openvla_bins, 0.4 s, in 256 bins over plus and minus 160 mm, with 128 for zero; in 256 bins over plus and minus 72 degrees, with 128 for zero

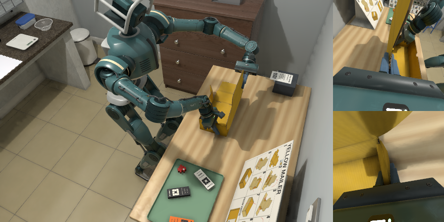R 265 103 1385, 48 70 53, -41 71 -57, 10. L 384 -128 1372, -29 95 -10, -90 -24 37, 3. Base. Camera 1153, -8 -66 -75

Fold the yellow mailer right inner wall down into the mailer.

128 128 128 128 128 128 21 128 128 128 128 128 128 0 128 128 128
